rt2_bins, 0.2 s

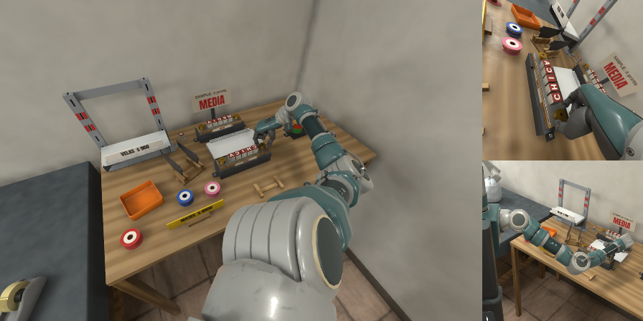R 186 -703 878, 1 1 -100, 100 6 1, 9, tips 15 30 124, 15 66 125, 6 44 71, -10 41 63, -21 39 57. Base. Head -72 47. Camera 75 -84 1445, 22 -65 -73, -95 -32 0

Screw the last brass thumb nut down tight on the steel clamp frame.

0 128 128 129 128 127 127 255 128 129 128 128 127 128 128 128 127 128 128 127 128 128 128 128 128 128 128 128
